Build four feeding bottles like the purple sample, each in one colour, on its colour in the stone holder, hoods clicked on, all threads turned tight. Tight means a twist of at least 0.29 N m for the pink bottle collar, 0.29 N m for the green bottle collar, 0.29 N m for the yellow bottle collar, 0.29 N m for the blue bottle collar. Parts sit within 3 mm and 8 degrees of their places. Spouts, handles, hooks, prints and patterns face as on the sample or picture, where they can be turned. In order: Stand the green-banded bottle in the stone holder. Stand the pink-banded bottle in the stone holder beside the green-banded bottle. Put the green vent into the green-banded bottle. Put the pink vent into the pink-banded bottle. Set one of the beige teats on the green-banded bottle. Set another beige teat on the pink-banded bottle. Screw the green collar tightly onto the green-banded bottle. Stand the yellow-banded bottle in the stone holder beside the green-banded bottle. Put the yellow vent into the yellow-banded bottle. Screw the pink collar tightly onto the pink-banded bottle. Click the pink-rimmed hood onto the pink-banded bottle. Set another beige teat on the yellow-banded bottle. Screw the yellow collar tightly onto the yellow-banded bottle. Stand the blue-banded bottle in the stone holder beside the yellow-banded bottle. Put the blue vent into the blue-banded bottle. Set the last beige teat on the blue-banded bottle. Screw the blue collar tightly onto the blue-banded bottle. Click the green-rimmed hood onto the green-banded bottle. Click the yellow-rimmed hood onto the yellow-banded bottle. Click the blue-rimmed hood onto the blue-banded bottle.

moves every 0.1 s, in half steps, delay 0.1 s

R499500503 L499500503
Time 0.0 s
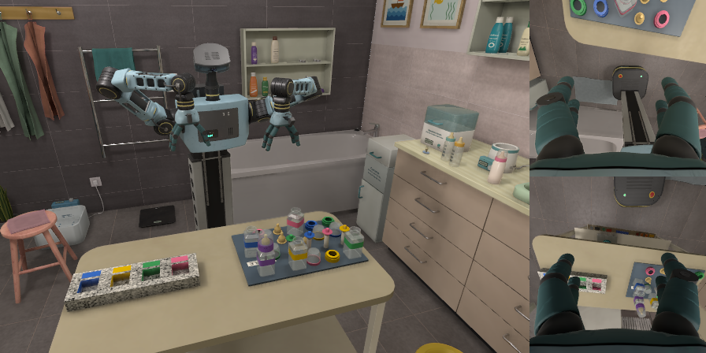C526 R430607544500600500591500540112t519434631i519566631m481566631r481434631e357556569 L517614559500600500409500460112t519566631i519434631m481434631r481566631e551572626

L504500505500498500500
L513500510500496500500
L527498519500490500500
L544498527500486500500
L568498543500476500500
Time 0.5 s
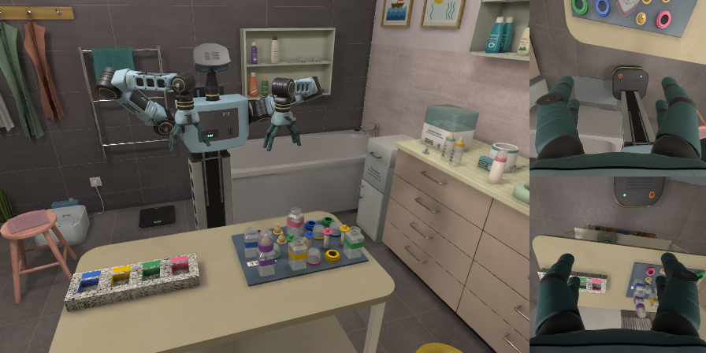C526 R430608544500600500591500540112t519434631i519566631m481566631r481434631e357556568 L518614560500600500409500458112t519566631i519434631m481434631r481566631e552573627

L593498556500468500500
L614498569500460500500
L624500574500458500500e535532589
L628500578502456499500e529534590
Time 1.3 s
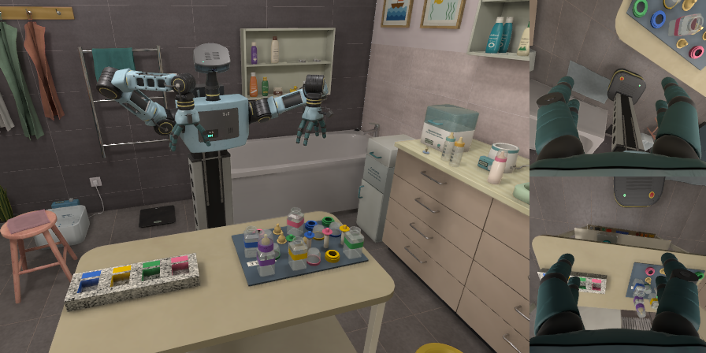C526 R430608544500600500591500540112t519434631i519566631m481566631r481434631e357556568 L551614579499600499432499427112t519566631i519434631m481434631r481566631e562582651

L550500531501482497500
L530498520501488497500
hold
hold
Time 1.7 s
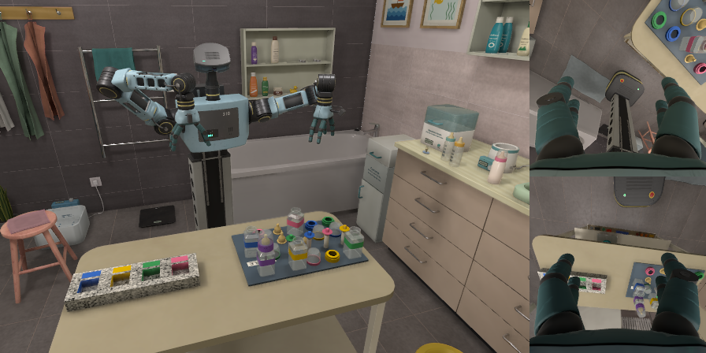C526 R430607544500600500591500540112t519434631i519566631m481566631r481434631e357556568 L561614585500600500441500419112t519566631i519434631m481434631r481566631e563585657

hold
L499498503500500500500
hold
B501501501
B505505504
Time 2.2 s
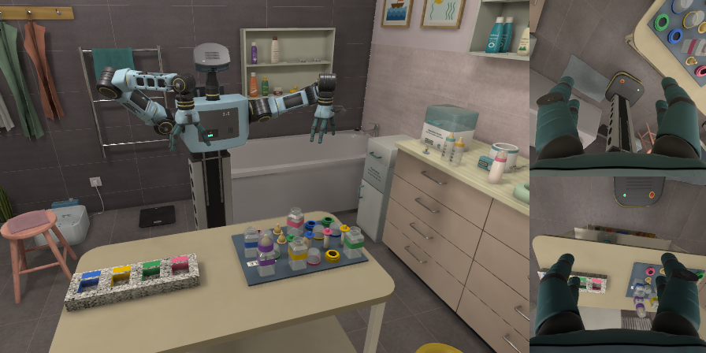C526 R430607544500600500591500540112t519434631i519566631m481566631r481434631e357556568 L562614585500600500442500418112t519566631i519434631m481434631r481566631e563585657

B513512510
B522521517
B531529524
B537536530
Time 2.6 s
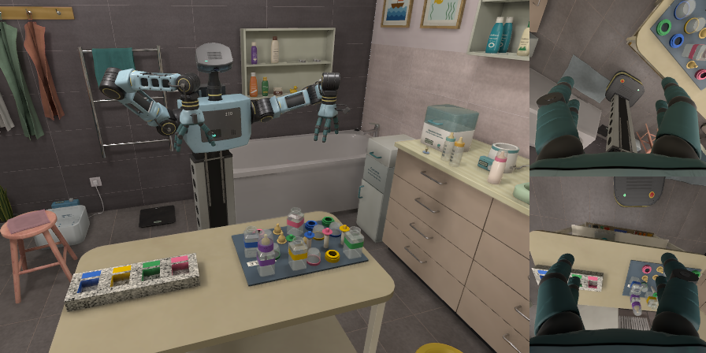C526 R437607541501600500590499543112t519434631i519566631m481566631r481434631e366556564 L568613586501600500444500417112t519566631i519434631m481434631r481566631e569585658

B543542534
B546546537
B548548538
B548548539
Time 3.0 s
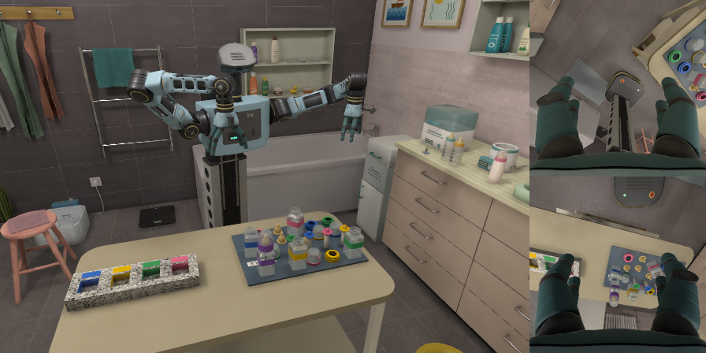C526 R471607533500600500586500551112t519434631i519566631m481566631r481434631e396556549 L597614590500600500453500412112t519566631i519434631m481434631r481566631e590585662

B547546538
B544543536
B540539532
B534533527
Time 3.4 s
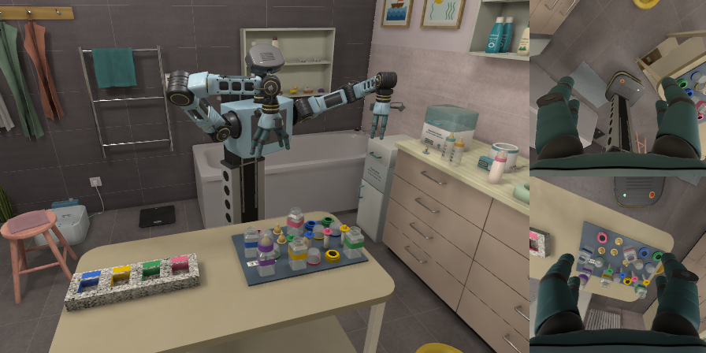C526 R510607528500600500580500560112t519434631i519566631m481566631r481434631e433556536 L629614599500600500463500407112t519566631i519434631m481434631r481566631e613585669

B526525521
B518517514
B509508507
hold
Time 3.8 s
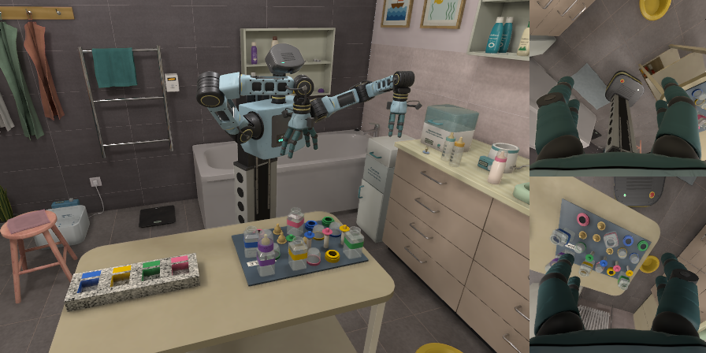C526 R532607527500600500576500565112t519434631i519566631m481566631r481434631e454556530 L647614606500600500469500405112t519566631i519434631m481434631r481566631e626585675

hold
L496498500
hold
hold
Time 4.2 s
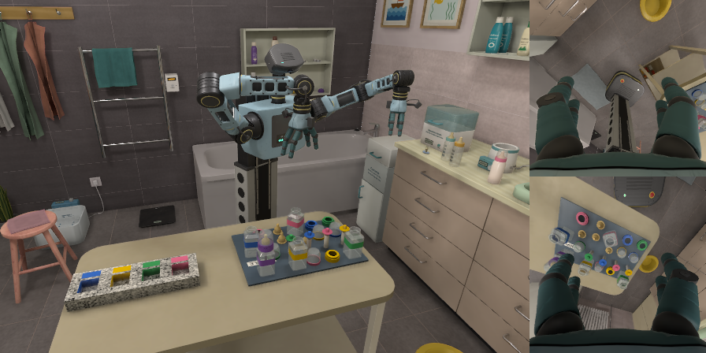C526 R532607527500600500576500566112t519434631i519566631m481566631r481434631e456556529 L646613606500600500469500405112t519566631i519434631m481434631r481566631e626585675

hold
hold
hold
R496500500
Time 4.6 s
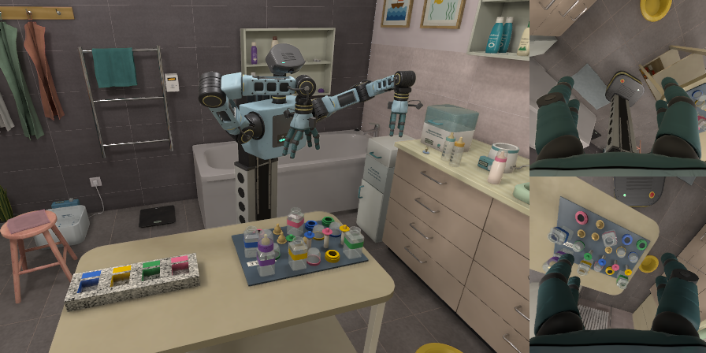C526 R533607527500600500576500566112t519434631i519566631m481566631r481434631e456556529 L647614606500600500469500405112t519566631i519434631m481434631r481566631e626585675

R500500494498502496500
R506502478496504491500
R513502458490508480500e483506501
R517500432485512469500e470510502
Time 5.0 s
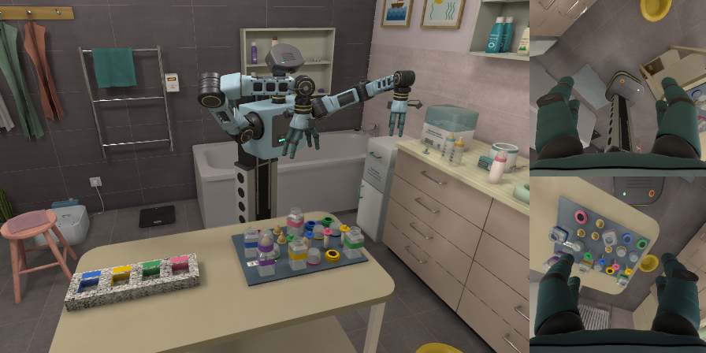C526 R533607526501600499576499565112t519434631i519566631m481566631r481434631e455556529 L647614606500600500469500405112t519566631i519434631m481434631r481566631e626585675

R521498406478516459500e458516504
R521492380472518449500e449526502
R520486357464518441500e440534501
R516476337457516434500e432544503
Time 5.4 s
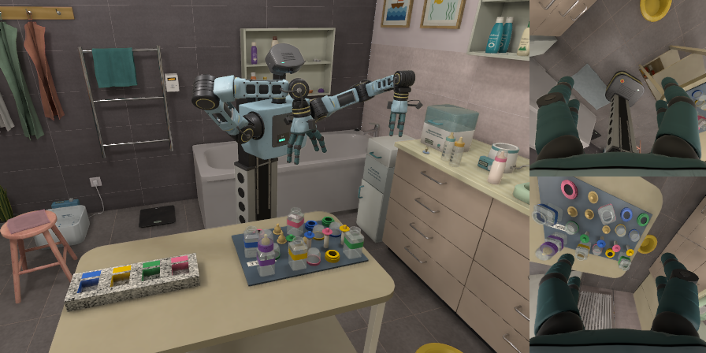C526 R537607513520597489580490560112t519434631i519566631m481566631r481434631e450558529 L647614606500600500469500405112t519566631i519434631m481434631r481566631e626585675

R509468325449514426500e425554503
R500460324443510422500e423568502
R496456335438502420500e424580499
R492454358434492419500e429594497
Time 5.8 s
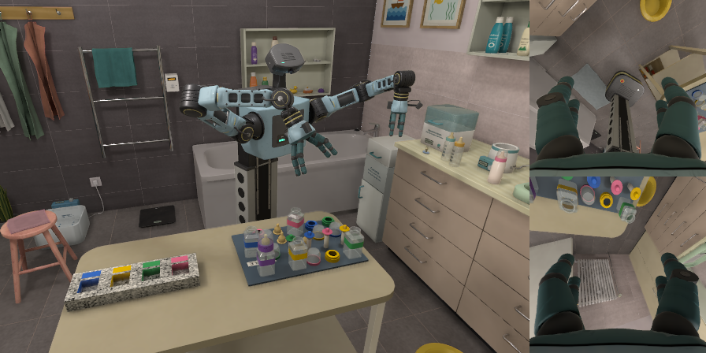C526 R540603486551578465578474557112t519434631i519566631m481566631r481434631e439566530 L647614606500600500469500405112t519566631i519434631m481434631r481566631e626585675

R498456392429482419500e439606493
R506458432422470422500e450618489
R507456460401460431500
R506460478375456446500
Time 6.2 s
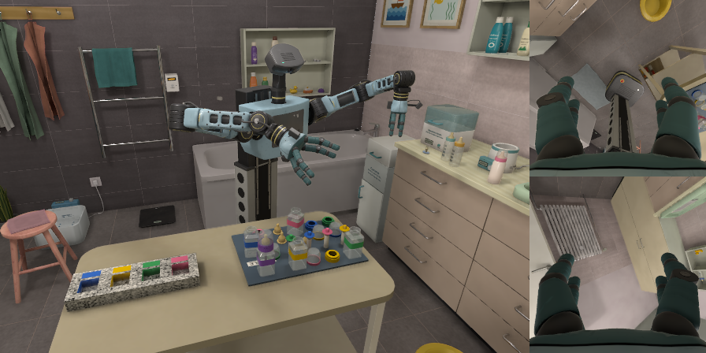C526 R540595465579533449560468573112t519434631i519566631m481566631r481434631e429582529 L647614605500600500469500405112t519566631i519434631m481434631r481566631e626585675

R505470491350462463500
R514482498333472475500
R539498510324482483500e580658447
R578522536318484490500e615634439
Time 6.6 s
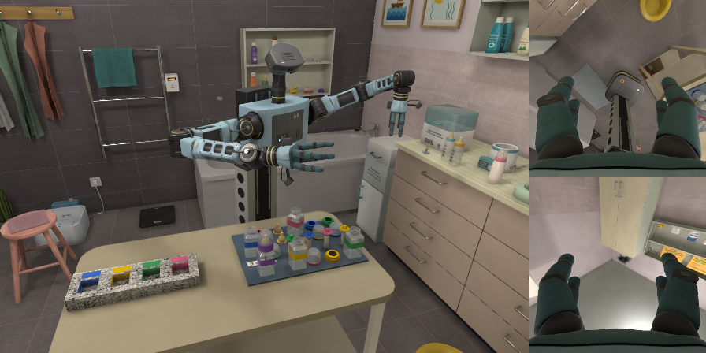C526 R541588461591479465539518590112t519434631i519566631m481566631r481434631e428604525 L646614605500600500469500405112t519566631i519434631m481434631r481566631e626585675

R630550578316478497500e648598433
R670576621316466506500e675558431
R691600654317452514500e687518439
R686618669317438523500e692480452
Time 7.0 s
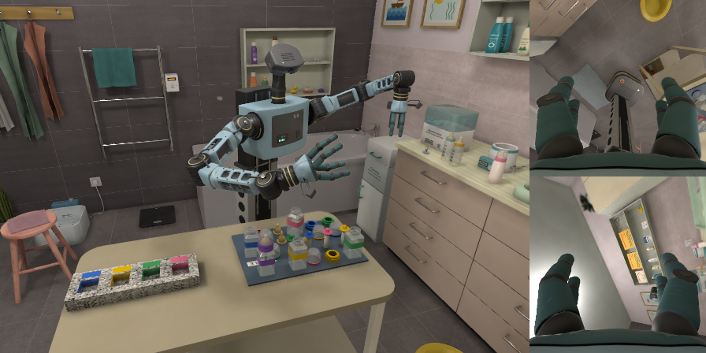C526 R556593470592461508534586538112t519434631i519566631m481566631r481434631e448622515 L646614605500600500469500405112t519566631i519434631m481434631r481566631e626585675

R662632664319428528500e691446465
R623634637324420535500e681418482
R579626595333418542500e669400498
R538602545344420548500e650386515
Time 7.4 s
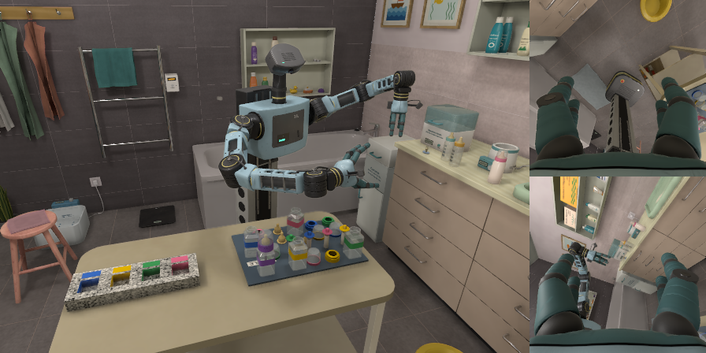C526 R584613497580508559524586456112t519434631i519566631m481566631r481434631e477618508 L647614605500600500469500405112t519566631i519434631m481434631r481566631e626585675

R504568498357426556500
R478530464371436559500
R462492440386448559500
R452462433402460556500
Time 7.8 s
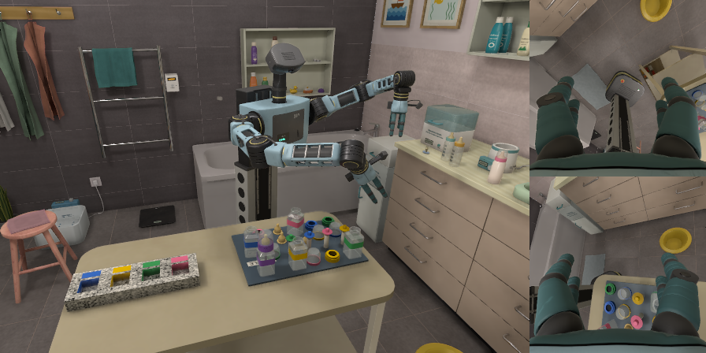C526 R588629501543574552536539415112t519434631i519566631m481566631r481434631e498600511 L647614606500600500469500405112t519566631i519434631m481434631r481566631e626585675

R451444436420472551500
R453438446436480544500
R461442460451488534500
R472458475466494523500
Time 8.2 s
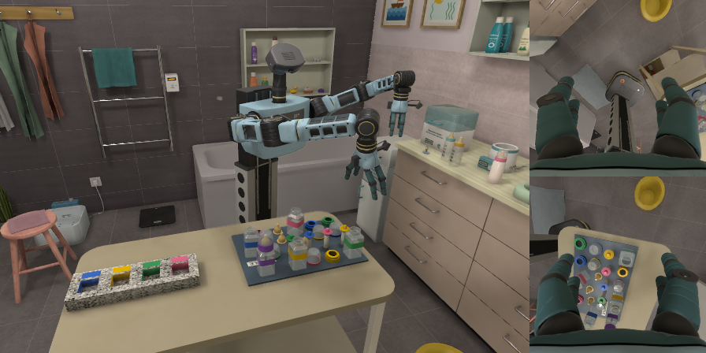C526 R580623490511598514546508412112t519434631i519566631m481566631r481434631e509586518 L647614606500600500469500405112t519566631i519434631m481434631r481566631e626585675

R482476488
hold
R495496498
hold
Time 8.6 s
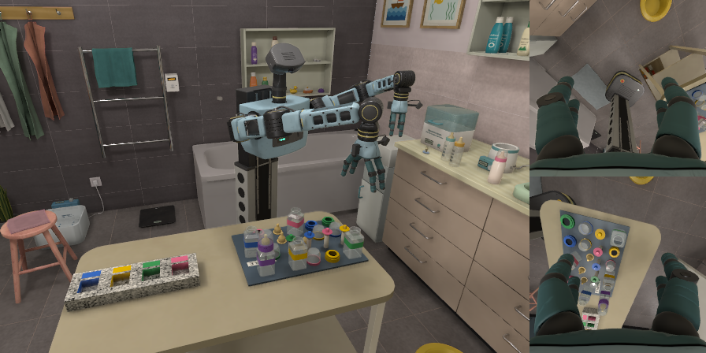C526 R577618486500600500548500412112t519434631i519566631m481566631r481434631e510582520 L647614606500600500469500405112t519566631i519434631m481434631r481566631e626585675

R496500502
hold
Rt500509500i500491500m500491500r500509500
R496504502t500512500i500488500m500488500r500512500
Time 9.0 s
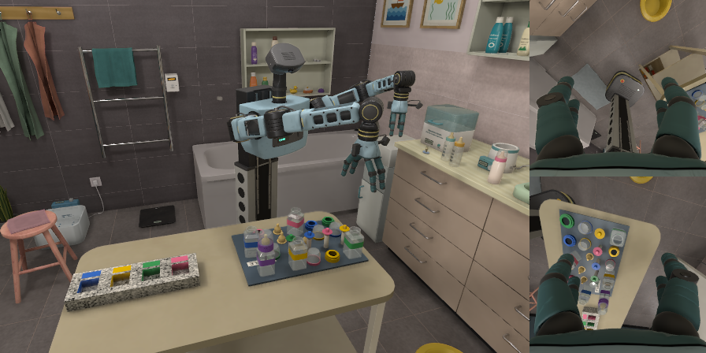C526 R577617486500600500548500412112t519434631i519566631m481566631r481434631e511582520 L647614606500600500469500405112t519566631i519434631m481434631r481566631e626585675

R496508502t500511500i500489500m500489500r500511500
R496512502t500511499i500489499m500489499r500511499
R496518502t500511500i500489500m500489500r500511500
R494526500t500511500i500489500m500489500r500511500
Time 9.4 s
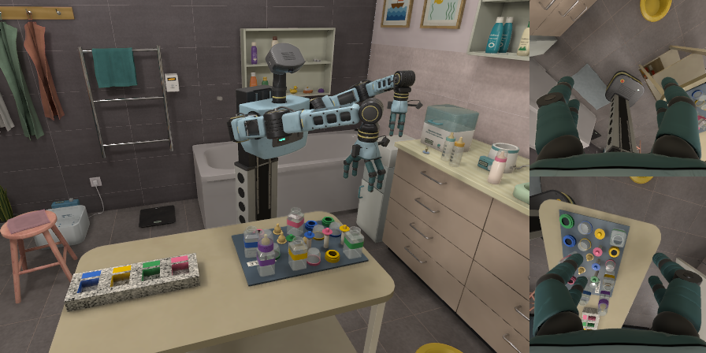C526 R577619486500600500548500412089t519448631i519553631m481553631r481447631e510583520 L647614606500600500469500405112t519566631i519434631m481434631r481566631e626585675

R494536500t500512500i500488500m500488500r500512500
R494548500t500512500i500489500m500489500r500511500
R494566502t500512500i500489500m500489500r500511500
R496588502t500512500i500488500m500488500r500512500
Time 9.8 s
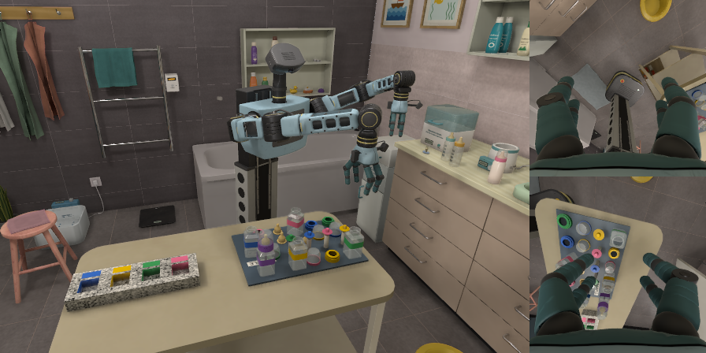C526 R577624486500600500548500412061t519463631i519540631m481540631r481460631e508585518 L647614606500600500469500405112t519566631i519434631m481434631r481566631e626585675

R494610502t500505500i500489500m500489500r500511500
R494626502t500504500i500495500m500495500r500505500
R494630502501500502500i500498499m500498499r500502499
R494620502t500509498i500489497m500489497r500511497
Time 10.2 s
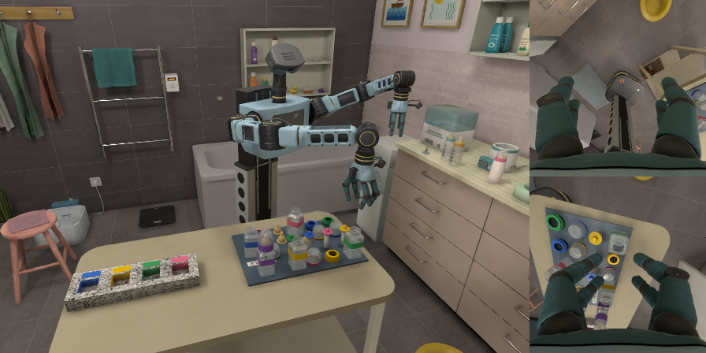C526 R577639486500600500548500412040t519473631i519528631m481528631r481472631e505592515 L647614606500600500469500405112t519566631i519434631m481434631r481566631e626585675

R494600502t500503499i500495499m500495499r500505499
R494574502t500499500i500499500m500499500r500501500
R494550502i500503501m500503501r500497501
hold
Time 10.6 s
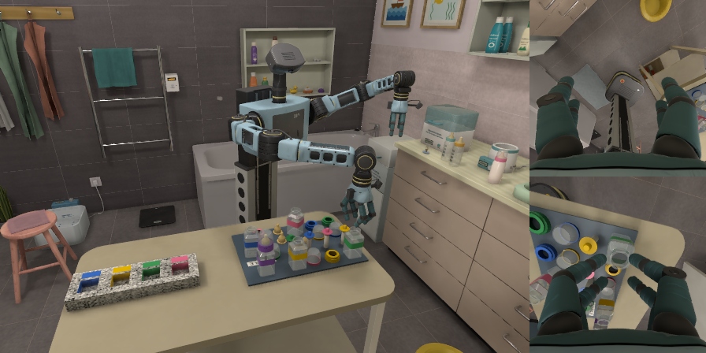C526 R576657486499600500548501412030t519477630i519523630m481523630r481477630e505599513 L647614606500600500469500405112t519566631i519434631m481434631r481566631e626585675

hold
hold
R498500501
hold
hold
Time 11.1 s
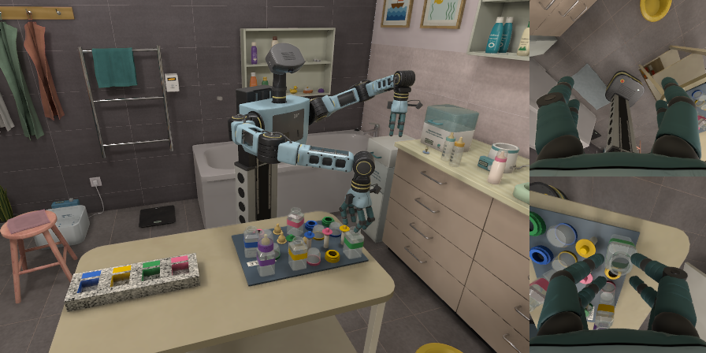C526 R576660486499600500548501412034t519475631i519525631m481525631r481475631e505601513 L647614606500600500469500405112t519566631i519434631m481434631r481566631e626585675

R497502497499498498500
R498506494
R497514493
R498522494501500497500
R497526499
